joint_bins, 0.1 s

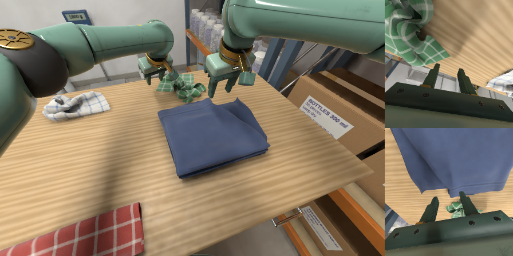R joints 123 26 -94 95 122 -99 75, 595 -83 931, 25 7 -97, -41 91 -4, 51. L joints 118 6 -114 48 109 -87 106, 763 157 866, 40 29 -87, -59 81 0, 44. Torso joints 166. Base. Head 0 50. Camera 226 0 1192, 64 0 -77, 0 -100 0

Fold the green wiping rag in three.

128 128 128 128 128 128 128 117 122 123 129 115 126 131 122 102 128 128 128 128 128 128
